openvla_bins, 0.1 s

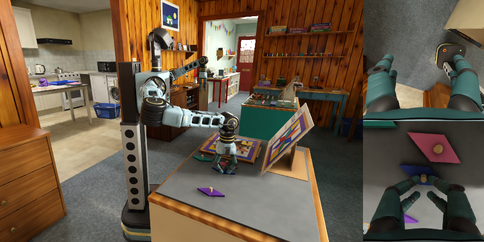R 189 211 859, 0 95 31, 100 2 -5, 12, tips 19 -13 131, 19 15 131, -19 15 131, -19 -15 131. L 177 -277 1629, 0 95 31, -6 31 -95, 112, tips 19 66 131, 19 -66 131, -19 -66 131, -19 66 131. Base. Camera 504, 0 -95 -31

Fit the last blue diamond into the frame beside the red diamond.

128 128 128 128 128 128 12 128 129 128 128 127 128 128 127 128 128 128 128 128 128 128 128 128 128 255 128 128 128 128 128 128 128 128 128 128 128 128 128 128 128
